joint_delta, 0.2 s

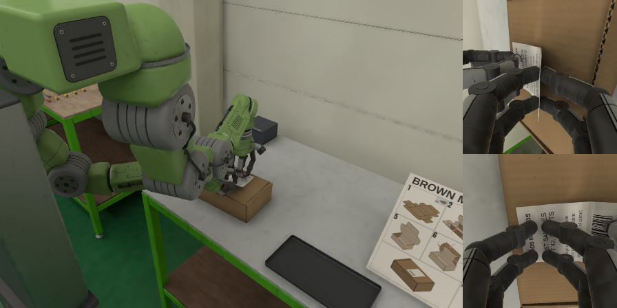R joints -19 21 35 40 39 -118 -121, 579 -26 898, 0 -1 -100, -100 0 0, 3, tips 18 -10 146, 18 10 146, -18 10 146, -18 -10 147. L joints -45 -25 43 77 -19 -73 75, 501 -30 904, 76 1 -64, -64 -1 -76, 0, tips 18 5 145, 18 -6 145, -18 -6 145, -18 5 145. Torso joints 791. Base. Camera -230 -596 1614, 67 51 -54, 61 -79 0

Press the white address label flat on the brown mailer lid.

R500500488501491517491499t501499501i500500500m500500500r500500500 L498499500501500498502500t500487493i500520489m500519490r500479488 B500500500
